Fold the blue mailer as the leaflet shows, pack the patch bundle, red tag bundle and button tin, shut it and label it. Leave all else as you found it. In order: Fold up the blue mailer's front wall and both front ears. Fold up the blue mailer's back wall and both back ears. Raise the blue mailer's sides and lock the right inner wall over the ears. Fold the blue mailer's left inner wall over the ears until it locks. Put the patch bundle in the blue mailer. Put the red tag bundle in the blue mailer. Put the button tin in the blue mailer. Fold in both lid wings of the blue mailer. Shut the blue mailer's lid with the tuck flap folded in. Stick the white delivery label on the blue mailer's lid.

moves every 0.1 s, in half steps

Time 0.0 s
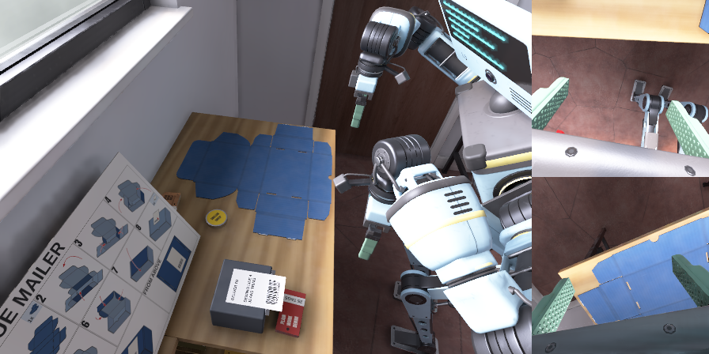C544 R575632454500600501468501405110e620592514 L565646357501600500532500595110e595613289

hold
R500494500e495510501 L500494500
R501478498e486520501 L500478500e491508504
R503462499e483514497 L502462501e486508508
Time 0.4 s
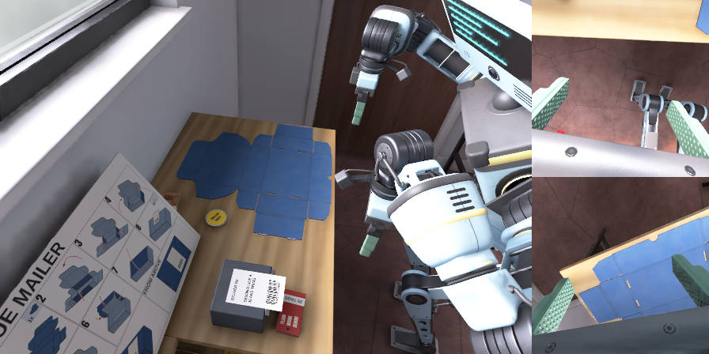C544 R576629453500600501468501405110e619594514 L565643357501600500532500595110e594613290

R501452498e488502493 L500454500500500500500e484500511
R500450500e488496488 L500450500e484496514
R500452500e491490488 L500452500e484494514
R499460502e493488489 L500460500e491486511
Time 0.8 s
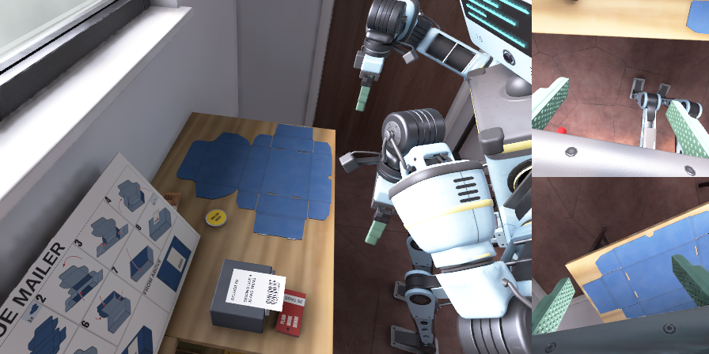C544 R576618453500600501468501405110e617593512 L565632357501600500532500595110e590612293

R497474501e495492492 L498472499e501476503
Re496502495 Le505480499
R500500500
hold
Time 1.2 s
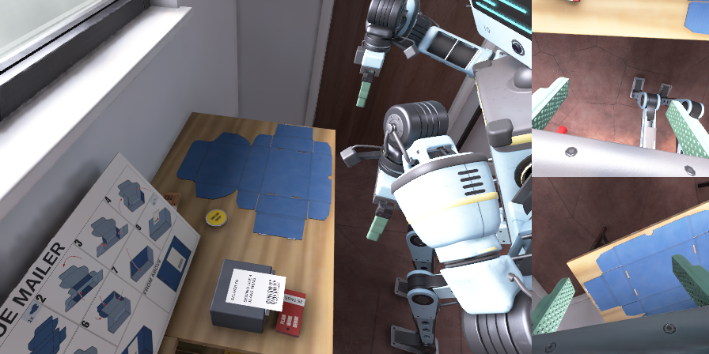C544 R575616454500600501468501405110e616593511 L565630356501600500532500595110e591609293

hold
hold
hold
B502496504
B507490510
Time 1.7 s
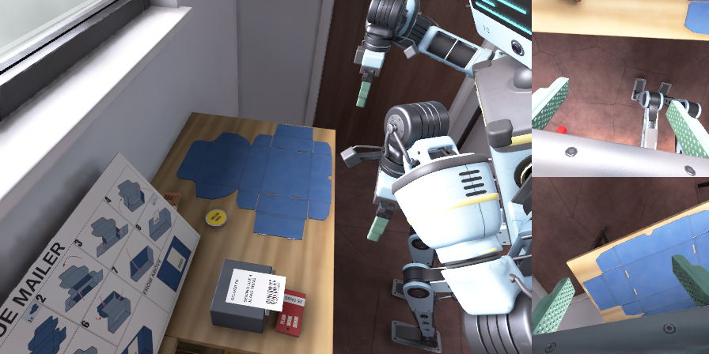C544 R575615453500600501469501405110e615593511 L565630356500600500531500595110e591609293

B512484516
B516478522
B519473527
B522469531
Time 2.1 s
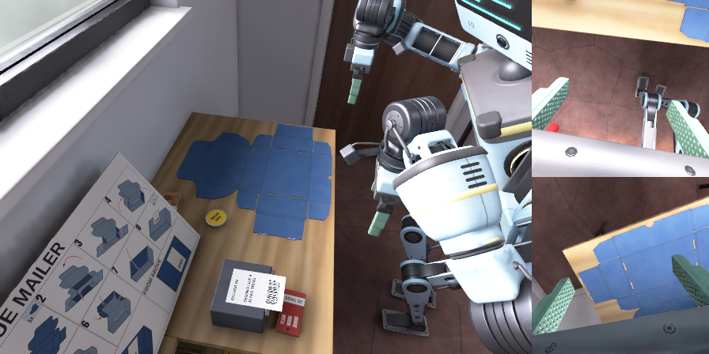C544 R568616458500600501475501403110e605593517 L565630360500600500525500597110e595609298

B524467533
B524467533
B523468532
B521471530
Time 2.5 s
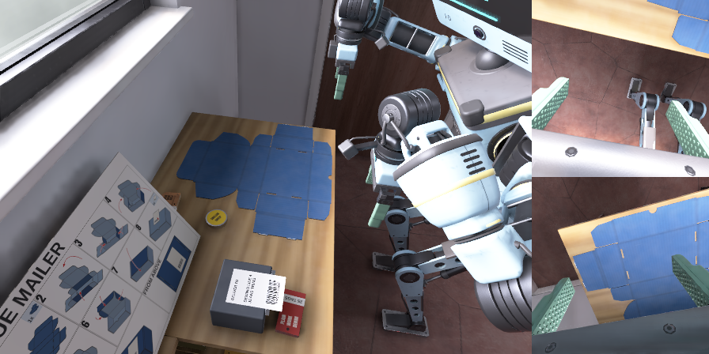C544 R558616463500600501485501401110e589593525 L565630365501600500515500599110e601609306

B519474527
B515479521
B510485515
B506492508
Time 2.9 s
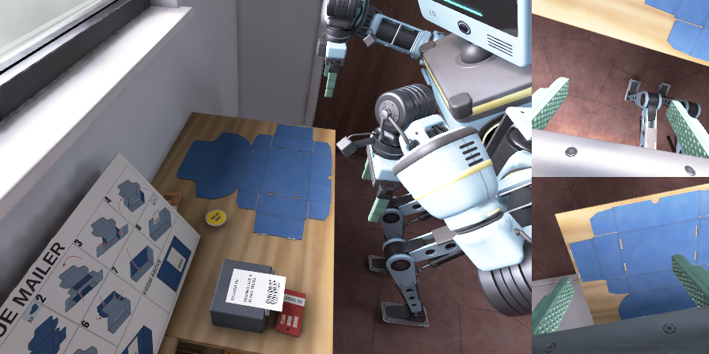C544 R552616465500600501491501400110e578593529 L564630368501600500509500600110e604609312

hold
hold
hold
hold
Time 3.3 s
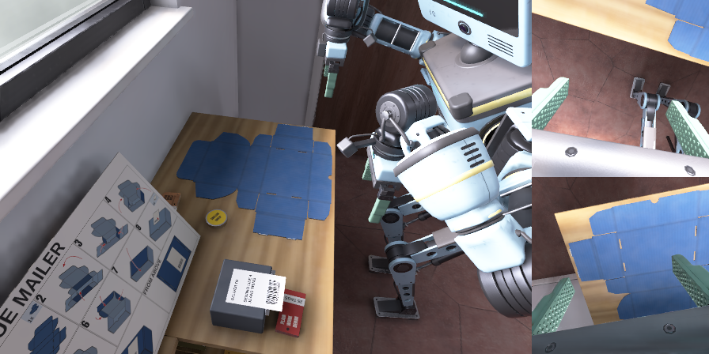C544 R552616464499600501491501400110e578593530 L564630368501600500509500600110e604609312

hold
hold
hold
R504516505500500500495e503498514 L495512509500528500495e497494501
R506530509498500499489e508496526 L491522518502554501489e496496502
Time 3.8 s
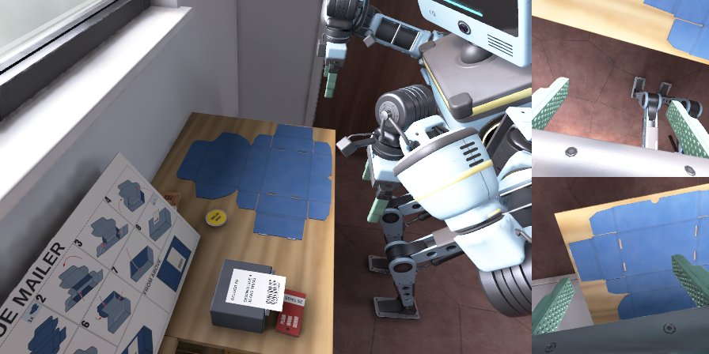C544 R552617465499600501491501400105e578593531 L564631368501600500517500599108e604608312

R506536513497502501500e511494532 L488526523501564503500e489506507
R507536511497502501495e512492531 L488526523501566503495e490510505
R507538511e511492528 L489528522502566501500
R505536510498502499494e510494525 L490526520502564501494
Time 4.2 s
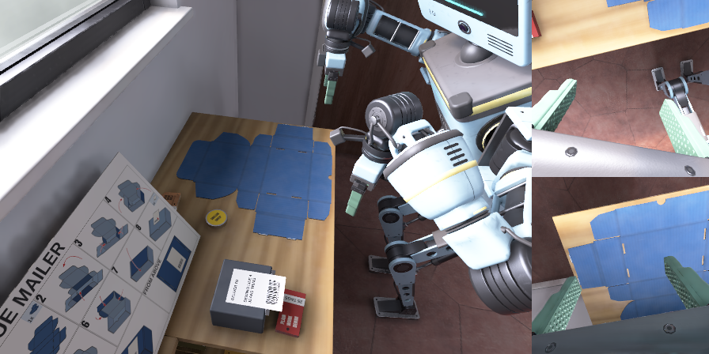C544 R553625467499600499490499400094e580591537 L562636373500600501561499579094e602610313

R507536511e507506523 L489526522502564501500
R507536511497500501495e505512522 L488526523501566503495
R507538511497500501500e504520521 L489528522501564503500
R507536511497502501495 L489526522501564503495
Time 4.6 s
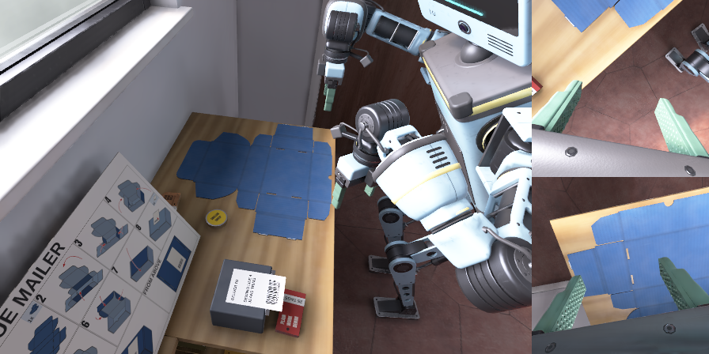C544 R555633470499600498489498401083e581593542 L559642378499600503591500541083e599613315

R507536511 L489526522502564501500
R507536511498500499494 L489526522502564501494
R507536511498500499500 L491526523501566503500
R505536510497502501495 L489526522502566504495
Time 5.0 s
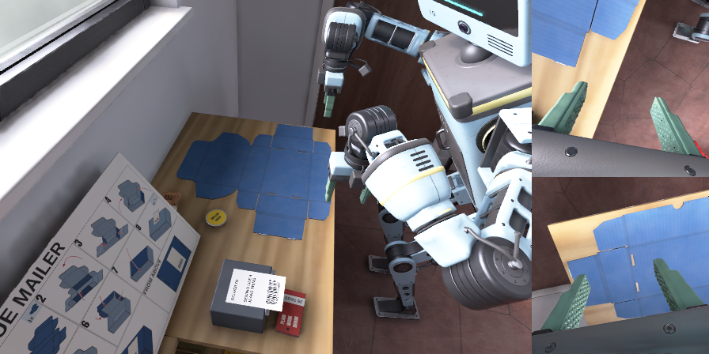C544 R556641472499600496489496401072e582598546 L557648383500600504600500493072e595616318

R507536511 L489526522502564504500
R507536511498500499494 L489526522501564503494e487508511
R507536511498500499500 L489526522501564503500
R507536511499502502495 L489526522502566504495
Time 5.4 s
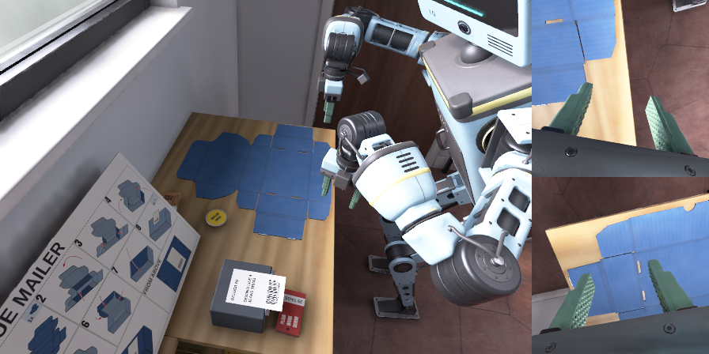C544 R558649475499600495488495401061e584603550 L555654388501600506585503447061e592619321

R507536511499502502500 L489528522502566504500
R508536510498500499495 L489526522501564505495
R505536510498502499500 L489526522501564505500
R505536510497502501494 L489526522501564505494
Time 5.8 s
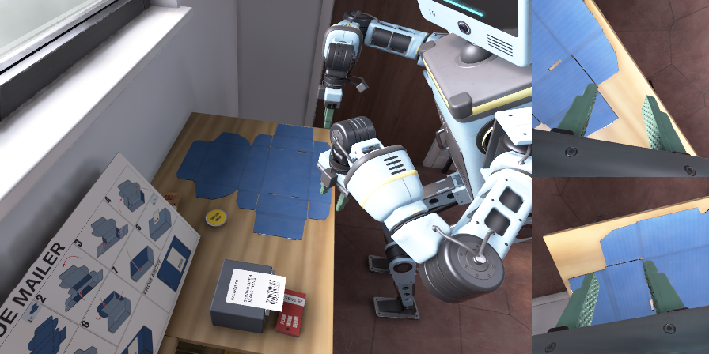C544 R559657477499600494487494401051e585608553 L552660392501600507549506413051e590622323

R507536511 L489526522501564505500e487508513
R507536511497500501495e509514515 L491526523502564504495e487506513
R507536511 L489526522502566504500
R505534510498502499500 L490524520501560505500
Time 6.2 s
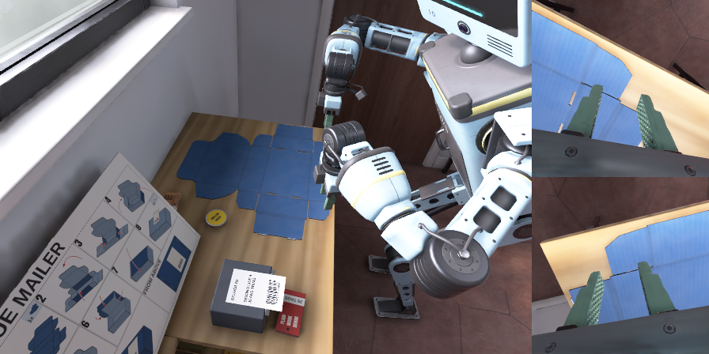C544 R561665479498600492487492401040e587612557 L550666397501600508503508400040e587624327

R505522508 L494516513501538503500
hold
hold
hold
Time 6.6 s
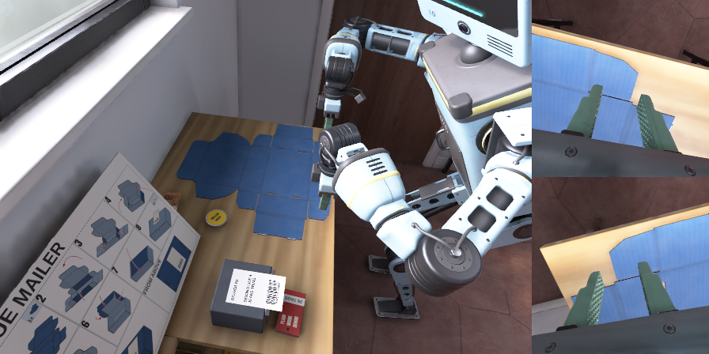C544 R561668480499600491485491401040e588613558 L549668399502600508486509401040e586626328

hold
R497530498 L498530496
R496558500 L496560491
R496564500 L495566490
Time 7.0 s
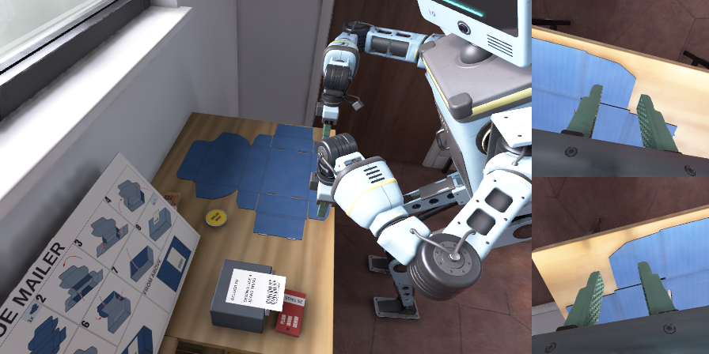C544 R561674480499600492486492401040e588617557 L549674398502600508486509401040e587628327

R496552500 L495552492
R500538500 L499538497
R500526500 L500526500
R500524500 L498514499
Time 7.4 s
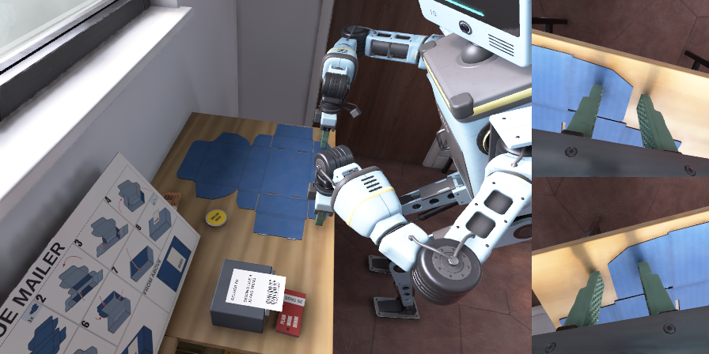C544 R560680480498600492485492401040e588620556 L549682397501600508486508401040e588631327

hold
hold
R499514497 L498506503
R500506493 L500504507
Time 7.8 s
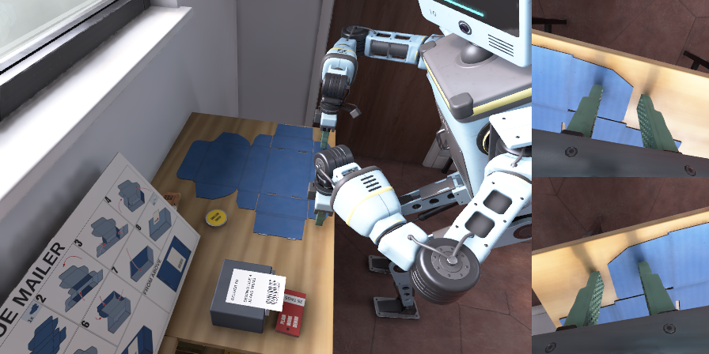C544 R560680480499600494485493401040e587620556 L549682397502600508486508401040e588631327

R498502485 L501502514
R497502477 L501502522
hold
R499500490 L500500507504500500500
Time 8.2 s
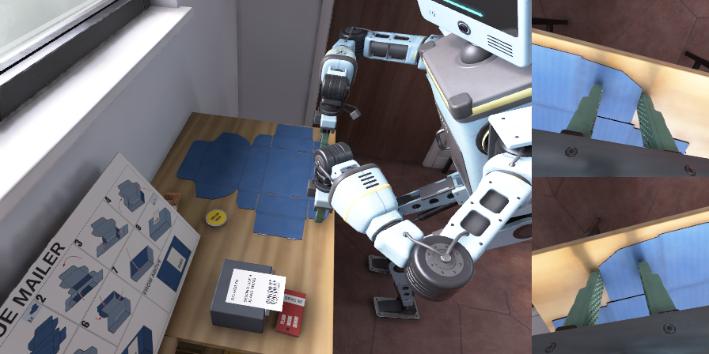C544 R560680478499600493485493401040e586620554 L549682399502600508486508401040e587632329

R499492495492500502500 L501492505507500500500
R499482495487500502500 L501482505510500499500
R498468492485500502500e510484518 L503470511514502499500
R498460487482500503500e512486519 L503460514520502498500
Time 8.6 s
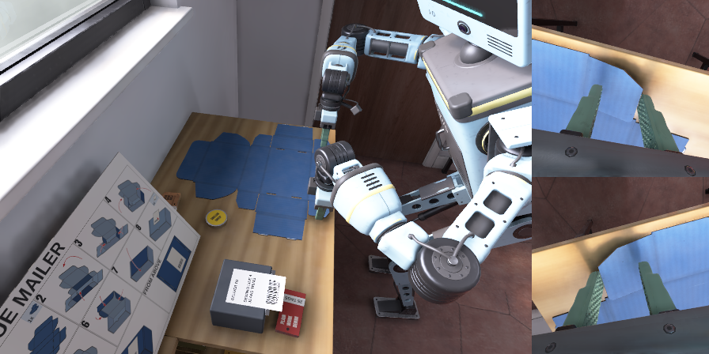C544 R559676477498599485485485402041e588619557 L549678400502599515486515402041e588631327

R497454477479500504500e512494519 L505454522523500497500
R496454467477498503500e505494508 L506454532521500496500
R494456456480498502500 L506458544518502497500
R493464446485500502500 L508466552515502498500
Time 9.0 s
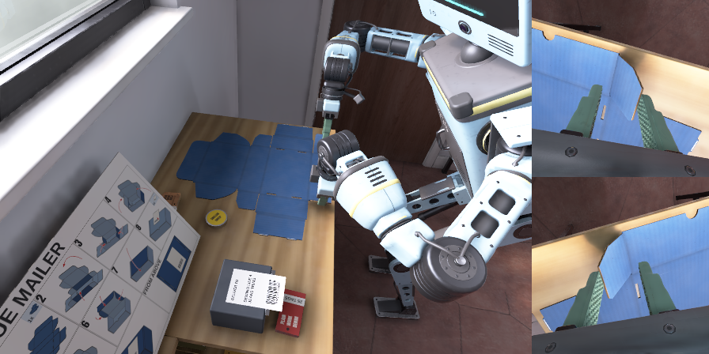C544 R559666471496596473486473405041e589617558 L550668406504596527486527405041e588629326

R493476439 L509478562e474496524
R491492438 L510490565507500497500
R491506438496500500500 L510506565
R493514446 L510514553503500499500
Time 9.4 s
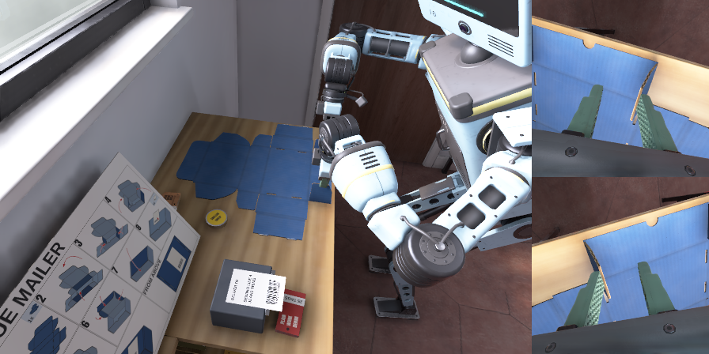C544 R557663458495595470486470406039e583616549 L552664419504595530487530406039e582628333

R500504488496500502500 L504504512505500503500
R508490533494502506500 L499490467507498504500
R514490565491504511500 L496490434509496508500
R517498576491504515500 L496500422514496511500
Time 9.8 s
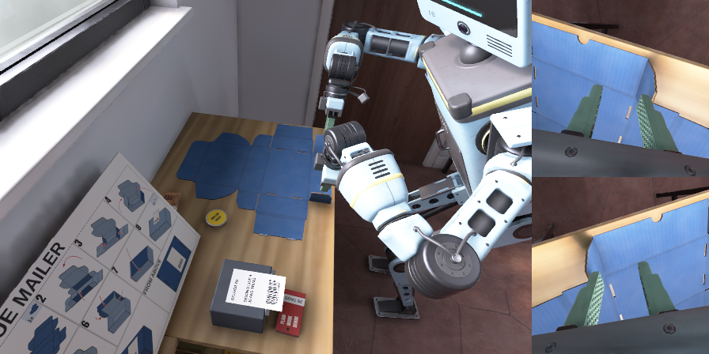C544 R559662466489593466486464408040e587617556 L551663410499593536487535407040e587628328

R518514574488508520500e571510588 L497514423518494516500
R518524558487510525496 L501524440520490521496
R518530525494510525500 L507530474514488523500
R511530493501510522489 L511530505507490523493
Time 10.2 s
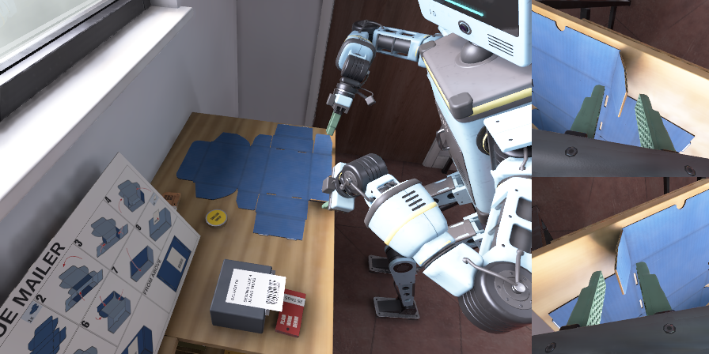C544 R563667475470587462487457411029e600620571 L552669401482587546487544411030e605627313

R505528477502510520500 L510530518504490521500
R506528475503510518488 L511526521503490518487
R506526475502508515500 L511524521502492515500
R504524479502506513500 L509522520502494513500
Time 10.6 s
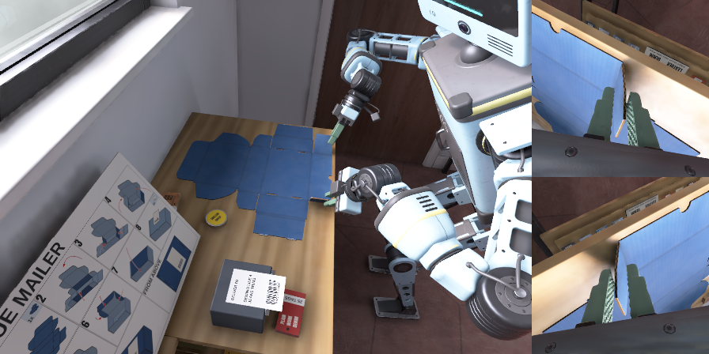C544 R563673470457583465487456411016e597626566 L555674405468583546487544411016e608629312

R501514487502504508500 L504516512502496508500
hold
hold
R502500501500500500484 L500500500500500500484
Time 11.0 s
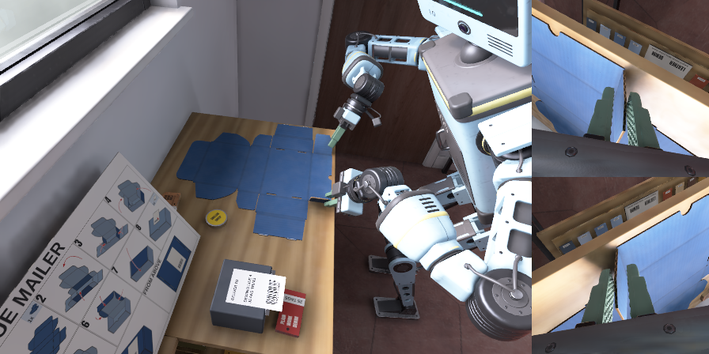C544 R563674469454582467487457411015e595629564 L555676406465582546487544411016e609631312

hold
hold
R499502502500500500500 L499500497498500499500
hold
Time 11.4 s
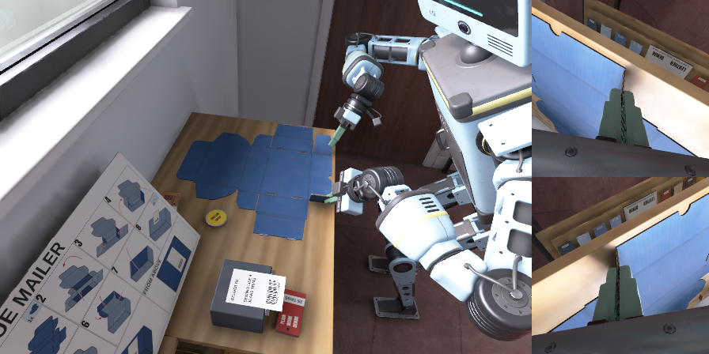C544 R564673469454582466487456411002e595629564 L555675407465582546487544411002e609631312

hold
R491494506497500475500e501490505 L497492501497498475500
R485484509492500451500e504498505 L495484501495496450500
R484480511490500440500e501512498 L493478503496496437500
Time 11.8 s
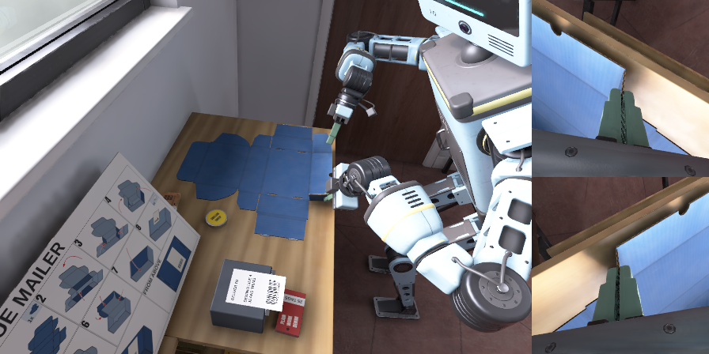C544 R562671470474589462478456413002e596628565 L554673407484588544499545411002e603631315

R484480511487500436500e495510490 L495478501498494433500e437496541
R484482511483504436500 L497478501502492431500
R484484511480508436500 L493480500506488433500
R481486512479514438500 L491482499508484432500
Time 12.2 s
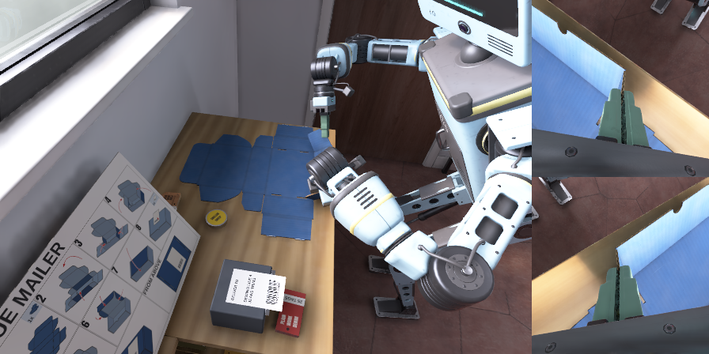C544 R559666472515584448456459420002e595631563 L552669407524584548528541413002e592631324

R481488512478520440500 L488484497512478435500
R481492512477528446500 L488486497513470440500
R484494511478536451500 L487488494514464446500
R484494511480544453500 L487490494517458449500e512510491
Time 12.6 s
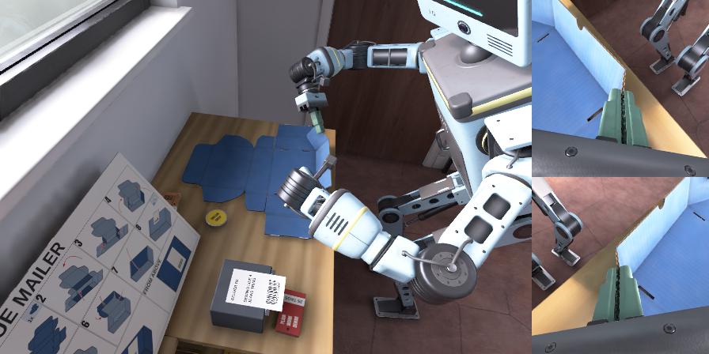C544 R555664474531562428426468440002e596637562 L549666406542563565563531429002e589635328

R485494509482550456500 L487492494516454451500
R490496508485556460500 L491494495512448458500
R494500506488558467500e554506547 L498496496507444465500
R498500503493560470500 L501498498505442468500
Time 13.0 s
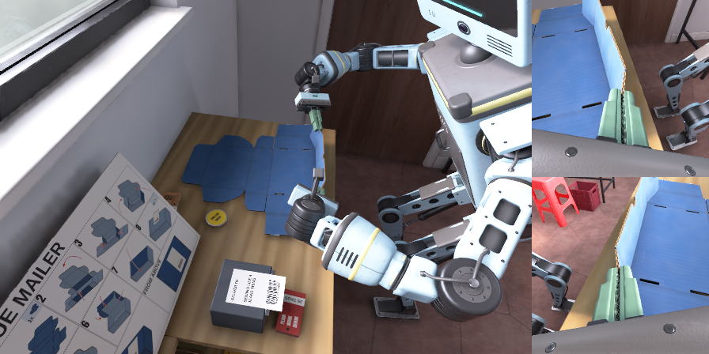C544 R553663476513544411403486479002e606641570 L548665405528545585592513463002e597637321

R502500501495562469500 L501500498504440470500
R503500499498562468500 L500500500500440469500
R501500498501560468500 L501500503495440469500e552462461
R499500497503552472500 L500498504492448471500
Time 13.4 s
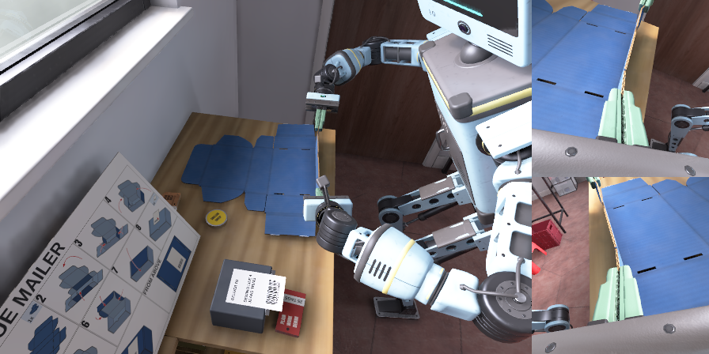C544 R553663476481543412403508524002e617638579 L548665405497542591599491507002e610632312

R499500497504542474500 L500500504491458476500
R499500497506536475500 L498502503490464478500
R496500495505534473500 L496502502487466476500
R491502495506532466500 L491504504484468469500
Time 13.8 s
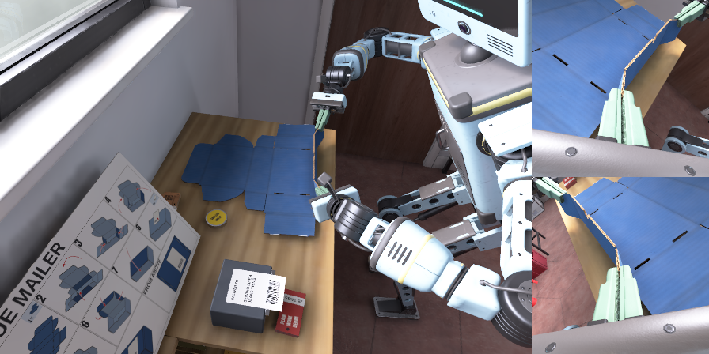C544 R553663475466550420417525551002e617630581 L547664406481550584590475536002e614626309

R486504496510532461500e472496485 L488506504483470462500e478480505
R482506496513530452500e461502476 L485508505480470455500
R476510497513530445500e448494466 L481510507478470447500
R472514499512524437500 L477514507478476440500
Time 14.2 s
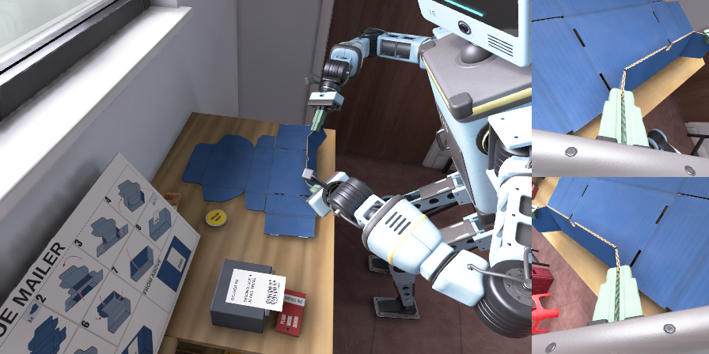C544 R549664475472568433445546570002e609629577 L544666407483568571566454559002e607623311

R472516499510518438500 L475514506479484438500
R479512499506510459500 L482510503486490458500
R493504500503504488500 L495502501496498488500
R511494502498494522500 L511496497508506521500
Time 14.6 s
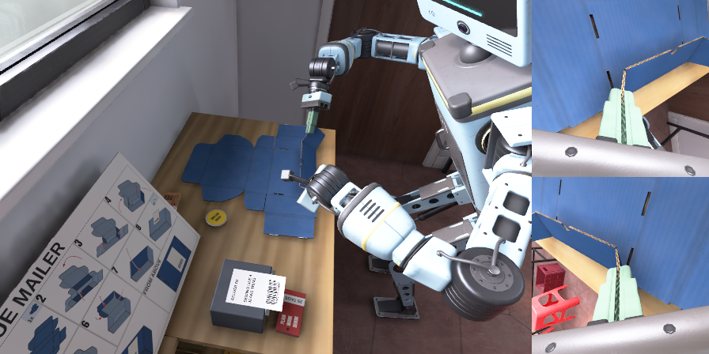C544 R546666475484575436460554574002e601627571 L541667408495575566553446565002e597624318

R521488501491486549500 L520490494517514545500
R524488503488478558500 L523488493521524555500
R521488504486472557500 L520490494522530553500
R517492503488466551500e543510526 L516494493519534546500
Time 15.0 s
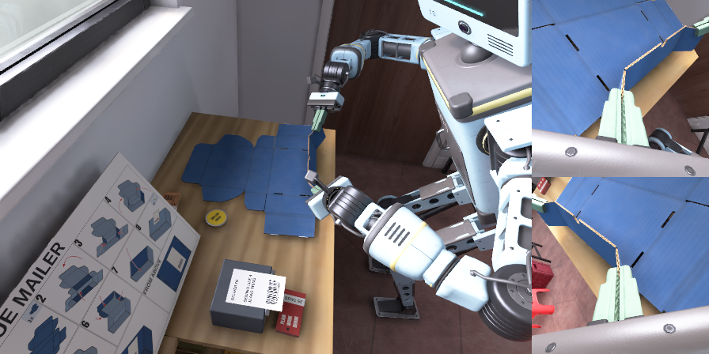C544 R551664475469558425428537559002e612631578 L545665406482558580581463545002e610625310

R512496503488464542500e533514515 L513496494517536541500e522526495
R507498504490462536500e524536503 L509498496514540534500e509542505
R503500502493460531500e514556488 L504500498513542529500e491544515
R500502500495456527500 L501500498510544525500
